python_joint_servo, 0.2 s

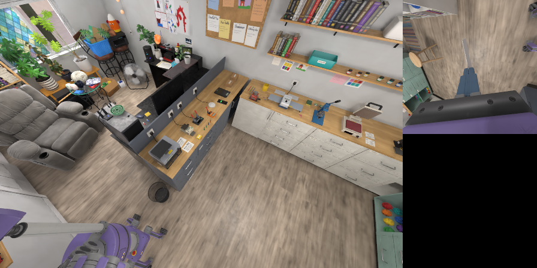R joints 0 12 -17 36 -28 -11 -34, 497 6 151, 44 1 -90, -90 0 -44, 0. Torso joints 133. Base. Camera 649 432 1501, -21 52 -83, 93 37 0
arm.servo_j([-0.001, 0.217, -0.301, 0.622, -0.489, -0.196, -0.597])
arm.gripper.move(0.000)
torso.move(0.133)
base.move(0.000, 0.000, 0.000)

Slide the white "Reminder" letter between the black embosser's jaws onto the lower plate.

arm.servo_j([-0.002, 0.217, -0.302, 0.622, -0.488, -0.197, -0.597])
base.move(0.022, 0.001, 0.013)
